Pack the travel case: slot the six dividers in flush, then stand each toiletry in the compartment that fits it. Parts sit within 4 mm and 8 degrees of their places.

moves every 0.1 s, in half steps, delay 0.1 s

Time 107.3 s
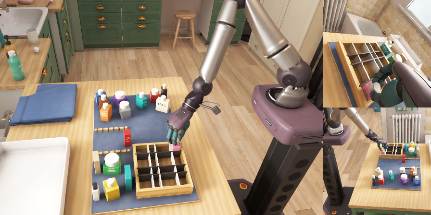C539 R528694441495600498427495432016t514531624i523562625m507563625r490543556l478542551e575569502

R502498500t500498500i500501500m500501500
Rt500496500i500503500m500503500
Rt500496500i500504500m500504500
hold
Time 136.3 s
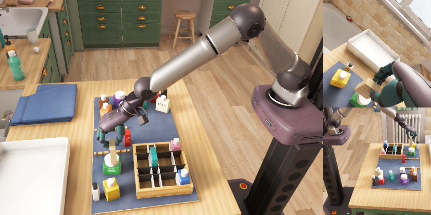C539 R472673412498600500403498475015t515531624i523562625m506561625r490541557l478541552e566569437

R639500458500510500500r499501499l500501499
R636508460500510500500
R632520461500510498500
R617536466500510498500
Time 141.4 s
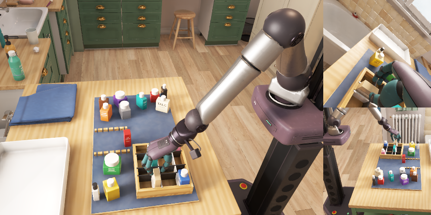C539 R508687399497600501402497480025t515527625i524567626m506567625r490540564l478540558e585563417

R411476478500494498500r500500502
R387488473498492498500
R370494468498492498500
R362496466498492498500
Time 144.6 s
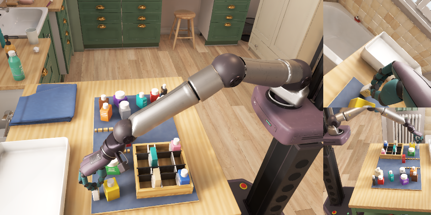C539 R457696386500600500405500470007t515535624i524557625m506560625r490540563l479540557e556599421

R502450502l501501498
R504426503r500500497l501501498e517462495
R507402504t501515495i498492497m500491496r500501497l500500498
R517390507t501512496i498493498m500492497l500500498
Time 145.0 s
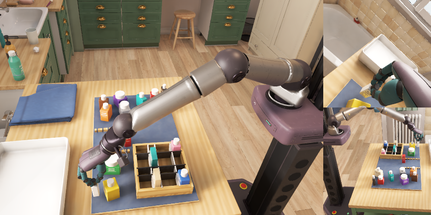C539 R457688386500600500405500470007t515536624i524557626m506560625r490540560l479541554e557596421

R539396518r500501497l500500498
R565414533500502500500t501513496l500501498
R593440547r500501498
R615464556500504500500
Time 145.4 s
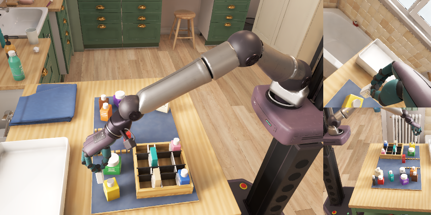C539 R463673389499600500405499470008t515535624i524557626m506560626r490541557l478541552e563582422

R631482561500504498500t501515495r500501499
R638492564500504498500t501517494i499493497m500492496r499501499
R640496567500504498500t502518494i498492497m500491496
R638500566t502519493i498492496m500490495
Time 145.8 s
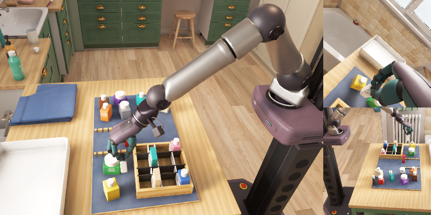C539 R483670398499600500404499472007t515535624i524556626m506560625r490542556l478542551e575565426

R627500560
R612504553500502498500
R584516539
R558532528
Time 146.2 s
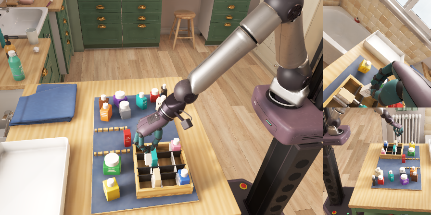C539 R504671408500600500403500474007t515535624i524556625m506560625r490543556l478542551e586553434

R531550516500502500500
R516562509
R507556505
R504542503
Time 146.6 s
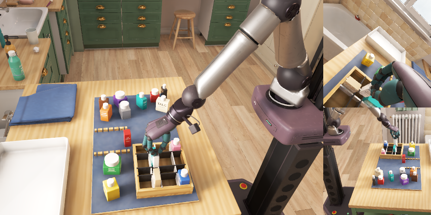C539 R508678409500600500403500475007t515535624i524556625m506560625r490543556l478542551e584554434

R502524502
R504512503
hold
hold
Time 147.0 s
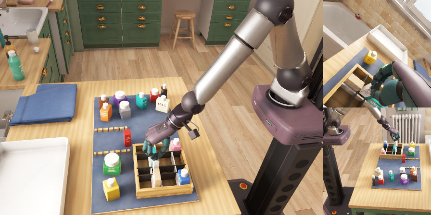C539 R508682409500600500403500475007t515535624i524556625m506560625r490543556l478542551e580557434

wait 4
R499498504
hold
hold
R502498502
hold
hold
R504502503502502500500
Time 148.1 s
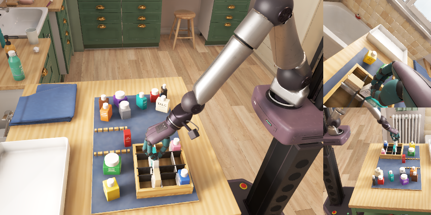C539 R508683410500600500403500475007t515535624i524556625m506560625r490543556l478542551e580557434

R504506501504506503500
R504510501503508505500
R502512500
R502512502
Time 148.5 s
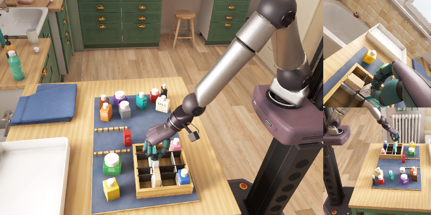C539 R508684409498600501403498478007t515535624i524556625m506560625r490543556l478542551e581558430

R502514502
R502514502
R502514502
R502514502
